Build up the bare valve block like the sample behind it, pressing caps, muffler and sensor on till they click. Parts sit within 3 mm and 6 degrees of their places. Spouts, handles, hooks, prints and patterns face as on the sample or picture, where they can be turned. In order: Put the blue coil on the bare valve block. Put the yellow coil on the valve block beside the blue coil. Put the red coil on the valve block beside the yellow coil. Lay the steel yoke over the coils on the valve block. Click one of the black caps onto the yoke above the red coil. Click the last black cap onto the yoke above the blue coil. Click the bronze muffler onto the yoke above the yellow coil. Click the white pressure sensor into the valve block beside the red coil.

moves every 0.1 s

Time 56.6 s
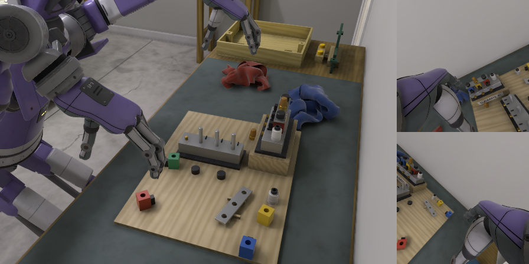C536 R473591358500600500599500483096t515488623i521606624m504606625r487607622e391585340 L521588456500600500401500517096t515512623i521394624m504394625r487393622e485565531

hold
B501500495
B505500483
B511500467
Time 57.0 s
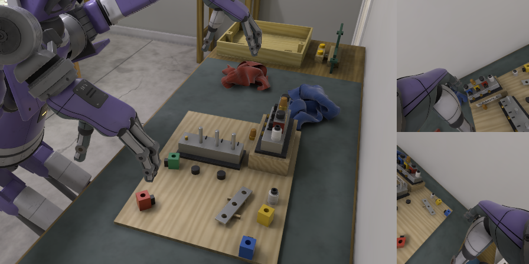C536 R470591356500600500598500480096t515488623i521606624m504606625r487607622e389585340 L522587452500600500402500520096t515512623i521394624m504394625r487393622e487565529

B516499452
B520499440
B522499433
B523499429
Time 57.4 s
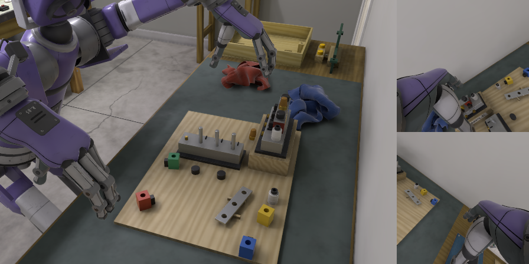C536 R457591340500600501593500463096t515488623i521606624m504606625r487607622e375585339 L525588425500600500407500537096t515512623i521394624m504394625r487393622e503565509

B522498431
B520498437
B517499446
B513500460
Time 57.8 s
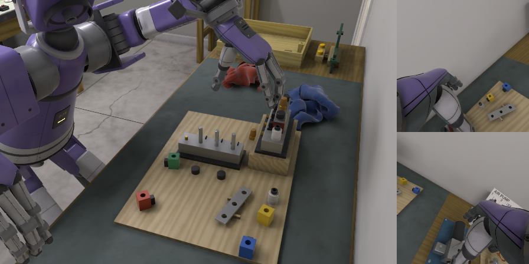C536 R441592327500600501585500447096t515488623i521606624m504606625r487607622e359585341 L524588399500600500415500553096t515512623i521394624m504394625r487393622e517565484

B508500476
hold
hold
hold
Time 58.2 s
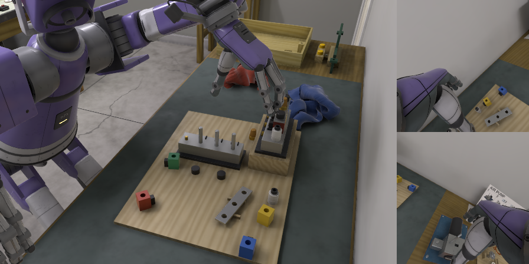C536 R438591326500600501583500445096t515488623i521606624m504606625r487607622e356585342 L523587395500600500417500555096t515512623i521394624m504394625r487393622e520565478

hold
hold
hold
hold
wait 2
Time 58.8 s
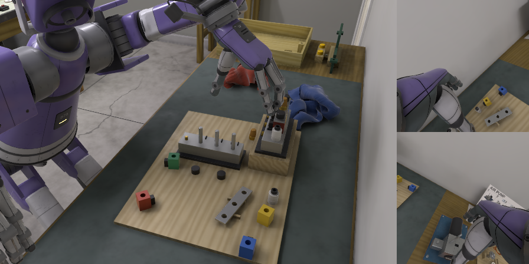C536 R438591326500600500583500445096t515488623i521606624m504606625r487607622e356585342 L523588395500600500417500555096t515512623i521394624m504394625r487393622e520565478

Li501500500r500513502
Li502500500m501500500r500540494
Li502500500m502500500r502560468
Lr503549450
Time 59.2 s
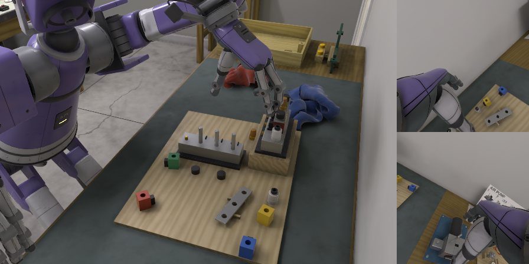C536 R438591326500600500583500445096t515488623i521606624m504606625r487607622e356585342 L523588395500600500417500555096t515512623i523394624m505394625r488449602e520565478

Lr503522454
Lr501504476
hold
Lt500499500i500503501m500501500r500500498
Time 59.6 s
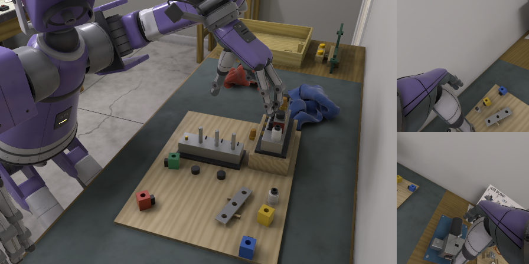C536 R438591326500600500583500445096t515488623i521606624m504606625r487607622e356585342 L523588395500600500417500555096t515512623i523394624m506394625r490460567e520565478

L500498498500502500500t500494501i500510501m500507500
L500496496500504500500t500489501i500514501m500512500
L501499491500509500500t500485501i501512500m500512500
L501507487500514500500t500487500i501511500m500512500
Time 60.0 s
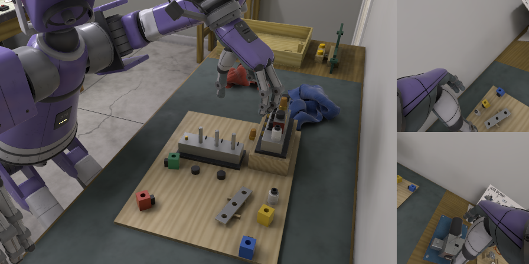C536 R438591326500600500583500445096t515488623i521606624m504606625r487607622e356585342 L523587393500600500422500563075t515498624i524410626m506407625r490460566e520565477

L502514483500518500500t500488500i500511500m500512500
L502519482500519500500t500487500i500511500m500512500
L502521481500519500500t500487500i500511500m500512500
L501522482499519500500i500505500m500510500
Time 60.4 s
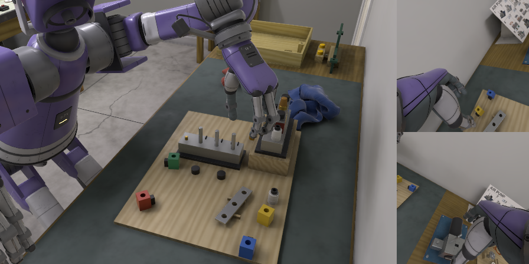C536 R438591326500600500583500445096t515488623i521606624m504606625r487607622e356585342 L524595385500600501442500582044t515483624i524424626m506422625r490460566e521572475

L501523482499519500500t500498500i500504500m500505500
L502524482500519500500t500498500m500503500
L502523481500519500500t500497499i500505499m500502499r500500499e501514492
L501523481499519500500t500501500i500501500m501501500r500499500
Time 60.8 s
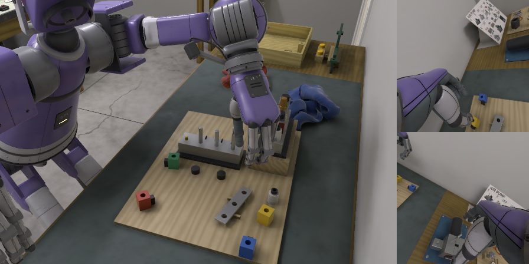C536 R438591326500600500583500445096t515488623i521606624m504606625r487607622e356585342 L524605377500600500467500595037t515479624i524429625m506427625r490460566e522579472

L501524482499519500500t500500501i500499500
L502524483500519500500t500500501
L502523482500519500500
L502523481500519500500r500501500
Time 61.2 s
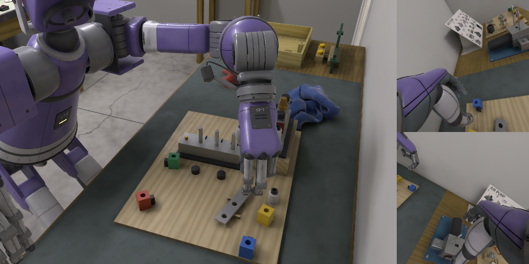C536 R438591326500600500583500445096t515488623i521606624m504606625r487607622e356585342 L525615369500600500495500600038t515480625i524427625m507427625r490459566e522586466

L501524482500519500500
L501525482499519500500
L502526483499518500500
L502526483500517499500
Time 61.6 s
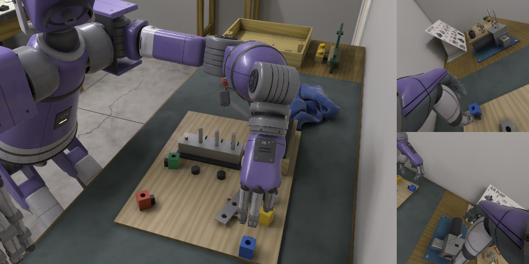C536 R438591326500600500583500445096t515488623i521606624m504606625r487607622e356585342 L525626362499600500522500598038t515480625i524427625m507427625r490460566e518593456

L501525486500515499500
L500524489500512500500
L501519494500507500500
L500515497
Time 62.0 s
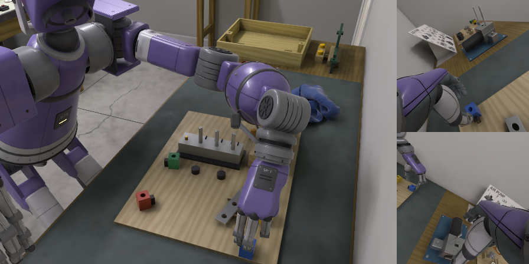C536 R438591326500600500583500445096t515488623i521606624m504606625r487607622e356585342 L525635358499600500536500593038t515480625i524427625m507427625r490460566e513598448

L501508499500501499500
hold
hold
L499504500
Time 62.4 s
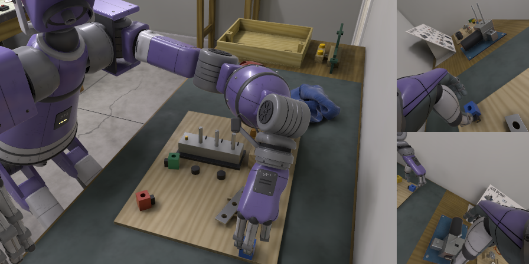C536 R438591326500600500583500445096t515488623i521606624m504606625r487607622e356585342 L526636358500600500537500593038t515480625i524427625m507427625r490460566e513599447

L499508500
L500511500
L501512500t500495499i500503500m500503500
L501510500t500493499i500505500m500505500
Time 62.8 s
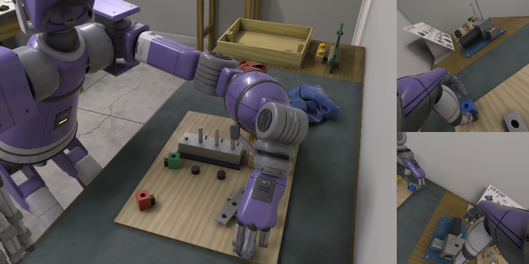C536 R438591326500600500583500445096t515488623i521606624m504606625r487607622e356585342 L525641358500600500537500593034t515477624i524428625m507429625r490460566e513601448

L500507500i500505500m500505500
L500504500t500496500i500505500m500505500
Lt500497500i500505500m500505500
Lt500497500i500505500m500505500
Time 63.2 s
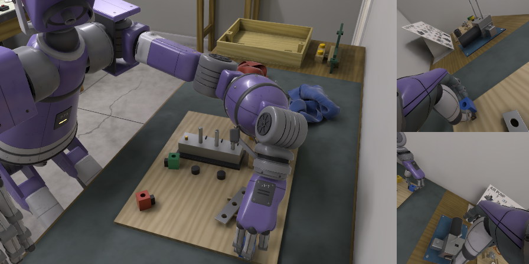C536 R438591326500600500583500445096t515488623i521606624m504606625r487607622e356585342 L525642358500600500537500593024t515473624i524434626m507434626r490460566e513602448

Lt500499500i500501500m499501500
Lt500493498i499502499m499502498r500499498
Lt501487496i499505498m499505497r500500497
Lt501486496i499506498r500500497
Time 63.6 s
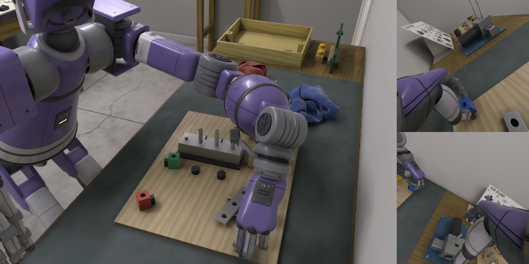C536 R438591326500600500583500445096t515488623i521606624m504606625r487607622e356585342 L525642358500600500537500593022t515471624i524435625m506435625r490460564e513602448

L500499500i499507498m500507498r500500497
L500492502r500500497e502495504
L499484506r500500497e506490509
L499478519500499500500r500500497
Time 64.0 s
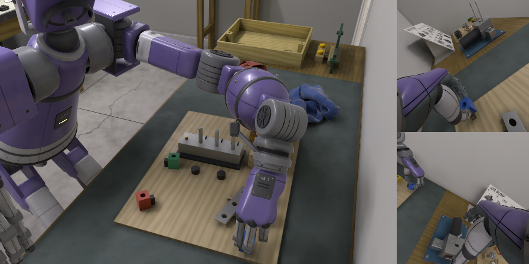C536 R438592325500600501583500445096t515488623i521606624m504606625r487607622e356585342 L525638359500600500536500593022t515471624i523435625m506435625r490460560e514600449

L499475534
L500476545r500499497
L499478550500499501500
L498481552500499501500
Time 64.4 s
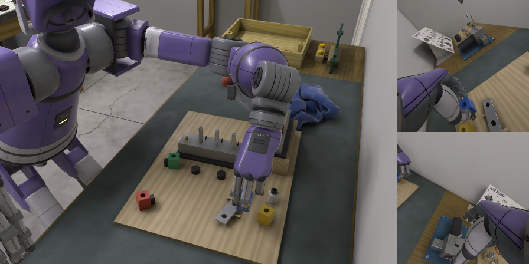C536 R438591326500600501583500445096t515488623i521606624m504606625r487607622e356585342 L525628378500600500535500594022t515471624i523435625m506435625r490459557e522598467

L498483551r500499499e510495551
L499483552500499500500
L499482552
L499483552501499501500
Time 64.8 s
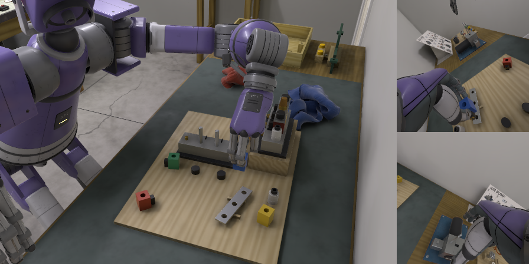C536 R438591326500600501583500445096t515488623i521606624m504606625r487607622e356585342 L525621400501600499534500594022t515471624i523435625m506435625r490458556e526597489

L499484552
L498486550
L498489546500499501500
L499497536e492497533
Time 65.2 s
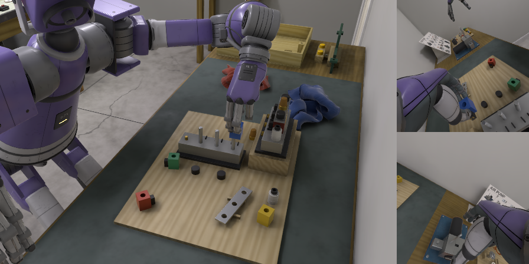C536 R438591326500600501583500445096t515488623i521606624m504606625r487607622e356585342 L524616420500600499532501595022t515471624i523435625m506435625r490458556e524596507

L500503529
L500506517
L500508507
L500506501501500500500
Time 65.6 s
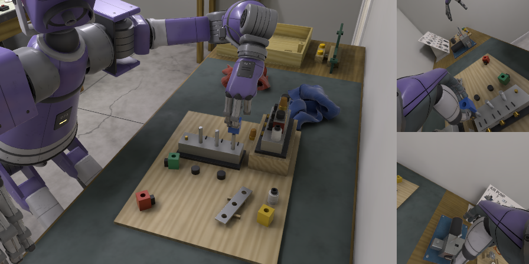C536 R438591326500600500583500445096t515488623i521606624m504606625r487607622e356585342 L524619426500600500532500595022t515471624i523435625m506435625r490458556e521596516

hold
hold
hold
L500502500499500499500
L499504501499500498500
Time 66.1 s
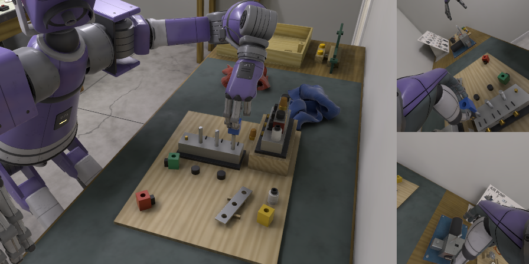C536 R438591326500600500583500445096t515488623i521606624m504606625r487607622e356585342 L524620426501600500532500595022t515471624i523435625m506435625r490458556e521597516

L499505501
L500506500
L500509500
L500512500
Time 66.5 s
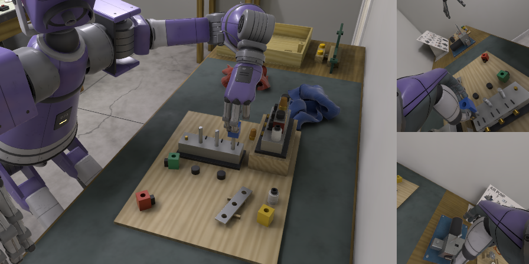C536 R438591326500600500583500445096t515488623i521606624m504606625r487607622e356585342 L524622426502600499532500595022t515471624i523435625m506435625r490458556e521598517

L500515500t500487497r499499500
L500518500
L500516500
L500513500
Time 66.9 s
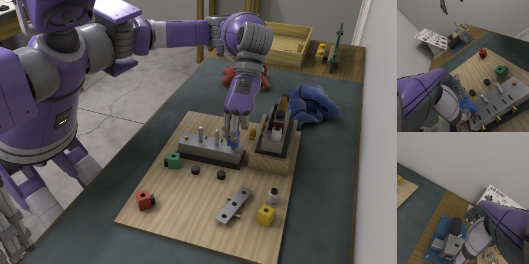C536 R438591326500600500583500445096t515488623i521606624m504606625r487607622e356585342 L524629426502600500532500595022t515471624i523435625m506435625r489457556e520601518

L500510500
L500508500
hold
hold
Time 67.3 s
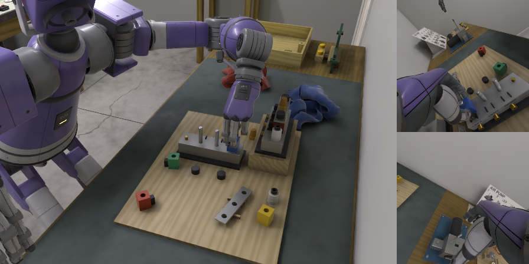C536 R438591326500600500583500445096t515488623i521606624m504606625r487607622e356585342 L524633426502600499532500595022t515471624i523435625m506435625r489457556e520602519

hold
L500500500t500494498i500503499m500503499
L500501500t500501500i500501500m500501500
Li500499500m500499500
Lt500501500i500498500m500498500
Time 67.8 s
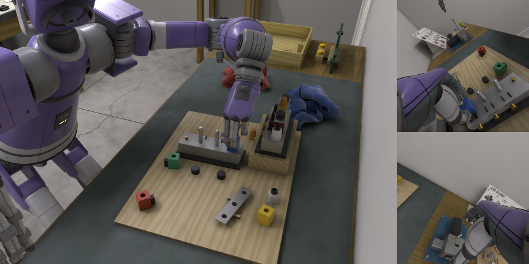C536 R438591326500600500583500445096t515488623i521606624m504606625r487607622e356585342 L524633426502600499532500595025t514474624i524434625m506434625r489457556e520602519

Lt500501500i500497500m500497500
L500499500t500499500i500499500m500500499
L500493500t500505500i500495500m500495500r500501501
L500486498m500495500r500501505
L503478490500502500500i500496500r501503506
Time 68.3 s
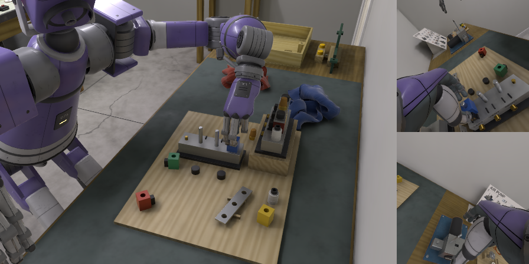C536 R438591326500600500583500445096t515488623i521606624m504606625r487607622e356585342 L524630426502600499532500595033t514477624i524429625m506429625r489458558e520601518

L506475479500504500500t501502500m500498500r501502506e510489474
L510485466500506500500r500501505
L513497455500507500500
L514505450500508501500r500500502
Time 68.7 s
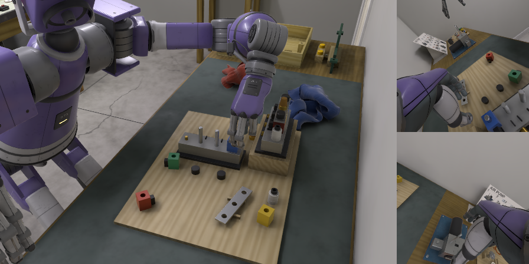C536 R438591326500600500583500445096t515488623i521606624m504606625r487607622e356585342 L528624413501600499540500592037t515479624i524427625m506427625r490460565e525599502

L514508451500508500500
L514510450500508500500
L514511451500507500500
L513512455500506500500
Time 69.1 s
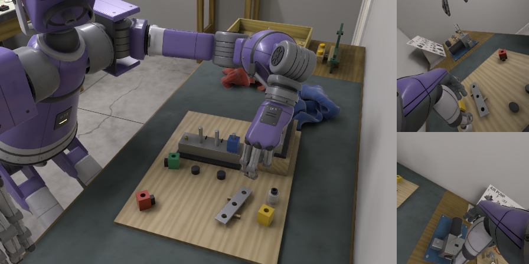C536 R438591326500600500583500445096t515488623i521606624m504606625r487607622e356585342 L533627392499600500550500586037t515479624i524427625m506427625r490460566e525599477

L512513461500506499500
L509515471500505499500
L506516479500503499500
L504514488
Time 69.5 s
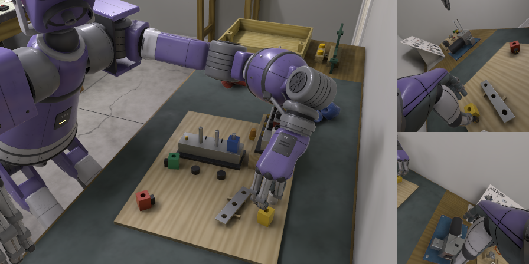C536 R438591325500600500583500445096t515488623i521606624m504606625r487607622e356585342 L537633379499600501556500583037t515479624i524427625m506427625r490460566e520598459

L502511495
hold
hold
L500500501500501500500
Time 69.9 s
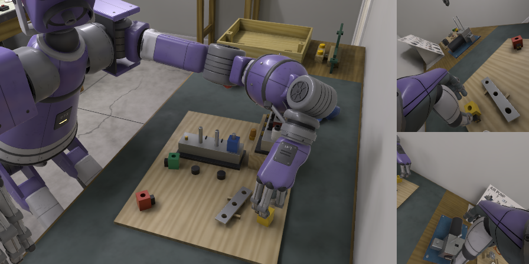C536 R438591326500600500583500445096t515488623i521606624m504606625r487607622e356585342 L537636377500600500556500583037t515479624i524427625m506427625r490460566e519600458

hold
hold
L499503499
L499507499e500501501
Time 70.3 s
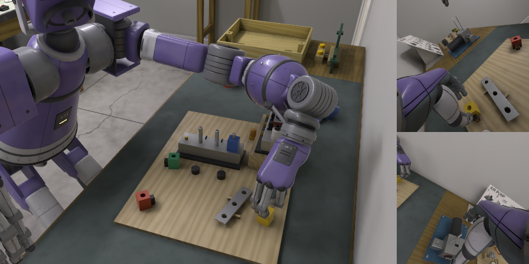C536 R438591326500600500583500445096t515488623i521606624m504606625r487607622e356585342 L537637377500600500557500582037t515479624i524427625m506427625r490460566e519600458

L499511500e500504503
L500512500t500498500i500502500m500503500e500504503
L500511500t500495500i500505500m500505500
L501507500m500505500
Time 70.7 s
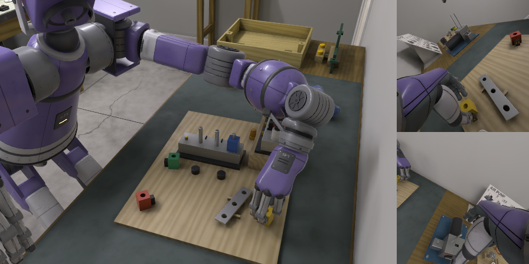C536 R438591326500600501583500445096t515488623i521606624m504606625r487607622e356585342 L537641377500600500557500582032t515477624i524430625m506430625r490460566e519601459

L500504500t500496500i500505500m500505500
Lt500496500i500505500m500505500
L500500500i500505500m500505500
Lt500501500i500502500m500501500
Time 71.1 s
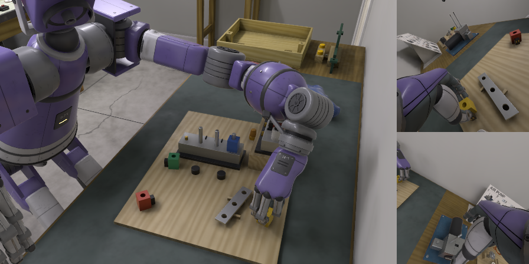C536 R438591326500600500583500445096t515488623i521606624m504606625r487607622e356585342 L537642377500600500557500582024t515474625i524435626m506435626r490460566e519602459

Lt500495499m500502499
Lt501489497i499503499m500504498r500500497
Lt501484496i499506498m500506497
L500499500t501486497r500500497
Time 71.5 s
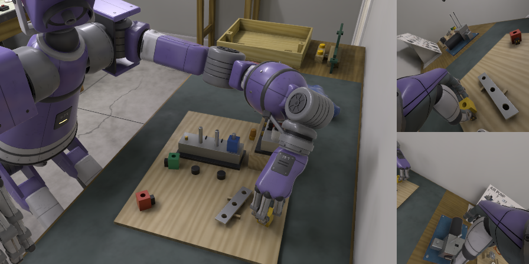C536 R438591326500600500583500445096t515488623i521606624m504606625r487607622e356585342 L537642377500600500557500582022t515472624i523435625m507435625r490460563e519602459

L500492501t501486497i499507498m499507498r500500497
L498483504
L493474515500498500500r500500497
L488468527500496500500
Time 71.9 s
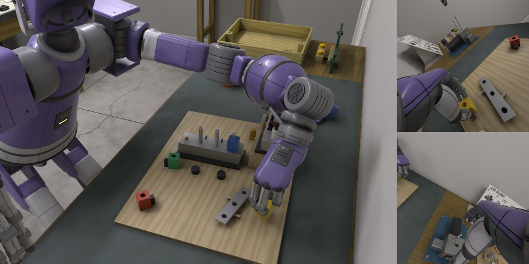C536 R438592325500600501583500445096t515488623i521606624m504606625r487607622e356585342 L536636380500600500556500583021t515472624i523435625m506436625r490460560e521600463

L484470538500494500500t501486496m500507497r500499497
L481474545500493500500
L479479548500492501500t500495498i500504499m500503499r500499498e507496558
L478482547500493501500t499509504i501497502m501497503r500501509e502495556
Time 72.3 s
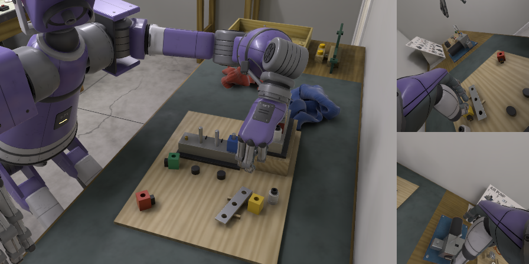C536 R438591326500600501583500445096t515488623i521606624m504606625r487607622e356585342 L529625398501600500548500588000t516458621i523443623m506443623r490459557e526598485

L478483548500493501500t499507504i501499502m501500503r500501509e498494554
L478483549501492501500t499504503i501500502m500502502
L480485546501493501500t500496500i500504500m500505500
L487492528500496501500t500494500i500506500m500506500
